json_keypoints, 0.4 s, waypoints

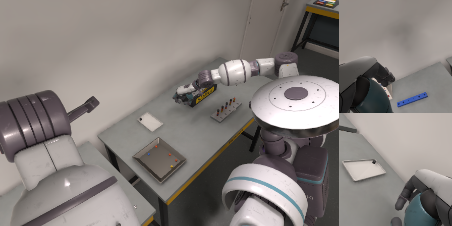R 695 -386 90, 8 2 -100, 96 28 8, 7, tips 24 39 134, 26 77 136, 9 54 92. L 502 515 676, 0 0 -100, -100 0 0, 119, tips 21 14 152, 30 -130 154, 6 -130 154. Base. Camera 100 610 1130, 41 -59 -70, -83 -56 -2
{"right": {"points": [685.1, -388.0, 210.0, 682.3, -389.6, 89.3, 707.8, -382.2, 91.6], "thumb": [23.6, 38.8, 133.5], "index": [26.2, 77.3, 135.6], "middle": [8.9, 54.3, 92.4]}, "left": {"points": [501.1, 515.1, 795.9, 432.1, 515.3, 675.6, 571.1, 515.2, 676.1], "thumb": [21.4, 13.5, 151.9], "index": [29.9, -129.6, 153.6], "middle": [5.7, -130.1, 154.5]}, "base": [0.0, 0.0, 0.000]}

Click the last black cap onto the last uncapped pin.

{"right": {"points": [789.0, -289.3, 193.5, 787.1, -291.1, 72.8, 809.4, -276.8, 75.1], "thumb": [23.6, 38.9, 133.5], "index": [26.2, 77.3, 135.5], "middle": [8.9, 54.4, 92.0]}, "left": {"points": [501.6, 515.4, 794.6, 432.5, 515.4, 674.4, 571.5, 515.2, 674.8]}, "base": [-0.1, -0.1, 0.000]}
